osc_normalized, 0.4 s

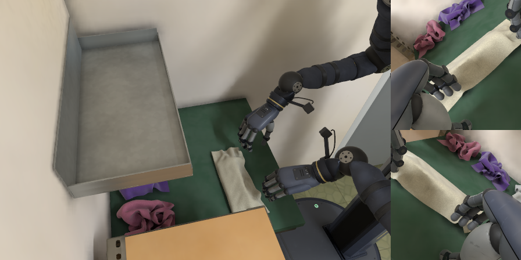R 360 -216 50, 10 20 -97, 97 20 14, 45, tips 15 17 124, 21 77 125, 4 77 125, -13 78 122, -28 80 109. L 365 -56 48, 15 -12 -98, -96 22 -18, 45, tips 14 -17 124, 21 -77 125, 4 -77 125, -13 -78 122, -28 -79 110. Camera 713 286 818, -18 -62 -76, -96 28 -1

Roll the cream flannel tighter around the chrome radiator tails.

[0.022, 0.017, 0.056, -0.031, 0.025, -0.039, -0.10, -0.001, -0.023, 0.000, 0.000, 0.025, 0.000, 0.000, 0.025, 0.000, 0.000, 0.024, 0.000, 0.000, 0.024, 0.000, -0.005, 0.075, 0.046, 0.024, 0.034, -0.066, 0.06, 0.000, 0.000, 0.000, 0.000, 0.000, 0.000, 0.000, 0.000, 0.000, 0.000, 0.000, 0.000, 0.000, 0.000, 0.000]
